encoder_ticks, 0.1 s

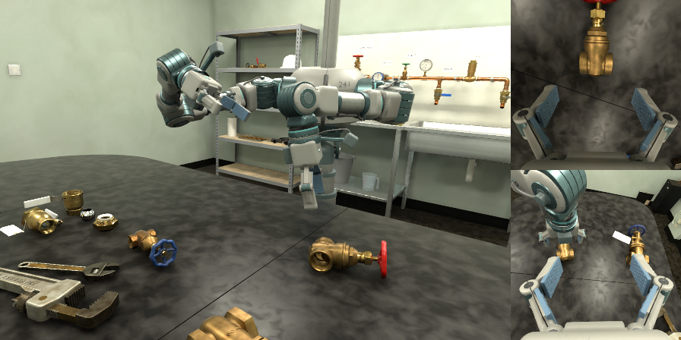R joints 77 48 -49 88 -72 60 134, 634 -172 332, 40 80 -44, 92 -34 20, 90. L joints 94 -4 -84 45 -105 103 131, 620 13 150, 0 24 -97, 100 -10 -2, 96. Torso joints 284. Base. Camera 1324 38 396, -94 -22 -25, -23 97 3
2926,2594,1487,3045,1229,2733,3571,90,3113,2005,1093,2556,850,3217,3540,96,284,0,0,2048

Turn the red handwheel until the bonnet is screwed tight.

done
